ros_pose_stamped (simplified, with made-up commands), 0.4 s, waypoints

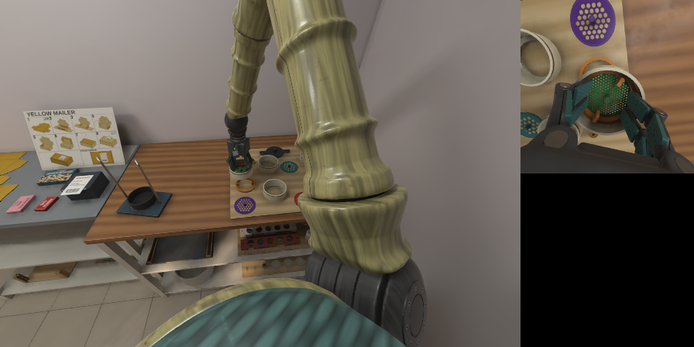R 638 -443 114, 0 0 -100, 90 44 0, 68. Base. Head -44 43. Camera 110 -59 677, 53 -51 -68, -69 -72 0
pose: {position: {x: 0.6384, y: -0.4435, z: 0.1141}, orientation: {x: -0.530, y: -0.848, z: 0.000, w: 0.001}}
gripper: {position: 0.0677}
base: {forward: 0.0000, left: 0.0000, turn_left: 0.000}
head: {pan: -0.767, tilt: 0.751}

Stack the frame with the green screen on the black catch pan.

pose: {position: {x: 0.7059, y: -0.3679, z: 0.1155}, orientation: {x: -0.498, y: -0.867, z: -0.002, w: -0.001}}
gripper: {position: 0.0688}
base: {forward: -0.0001, left: 0.0000, turn_left: 0.000}
